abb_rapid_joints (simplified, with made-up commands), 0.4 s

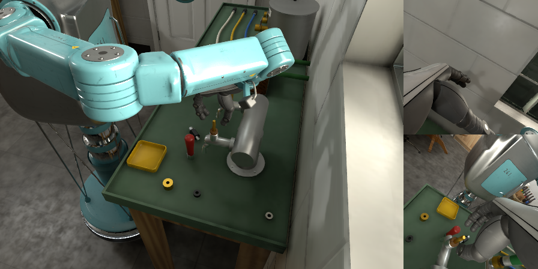R joints 104 42 -103 74 131 -102 -118, 457 -263 240, 1 0 -100, -87 49 0, 37, tips 15 21 124, 24 73 125, 7 73 125. L joints 78 7 -28 122 30 -102 108, 486 -3 551, 36 -86 -35, -92 -38 -1, 96, tips 15 12 123, 21 -106 124, 4 -106 125. Torso joints 332. Base. Camera 453 -746 704, -4 68 -74, 100 4 -2
T_ROB_R: MoveAbsJ [104.4,41.6,-103.4,73.6,130.6,-102.0,-117.9], v10, fine, tool0;
T_ROB_R: g_MoveTo 37.1;
T_ROB_R: Set_thumb [15.0,21.0,124.0];
T_ROB_R: Set_index [24.2,73.3,125.3];
T_ROB_R: Set_middle [6.6,73.0,124.9];
T_ROB_L: MoveAbsJ [77.7,6.6,-28.2,122.4,30.0,-102.4,108.1], v10, fine, tool0;
T_ROB_L: g_MoveTo 96.0;
T_ROB_L: Set_thumb [15.2,11.9,123.1];
T_ROB_L: Set_index [21.2,-105.6,124.3];
T_ROB_L: Set_middle [4.1,-106.2,125.3];
Set_torso [331.8];
Set_base [0.0,0.0,0.0];

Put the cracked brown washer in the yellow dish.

T_ROB_R: MoveAbsJ [100.4,41.1,-105.0,72.8,128.6,-98.0,-120.4], v150, fine, tool0;
T_ROB_R: g_MoveTo 37.2;
T_ROB_R: Set_thumb [15.2,20.5,124.0];
T_ROB_R: Set_index [24.2,73.3,125.2];
T_ROB_R: Set_middle [6.6,72.3,124.8];
T_ROB_L: MoveAbsJ [77.5,6.6,-28.2,122.4,30.0,-102.3,108.1], v10, fine, tool0;
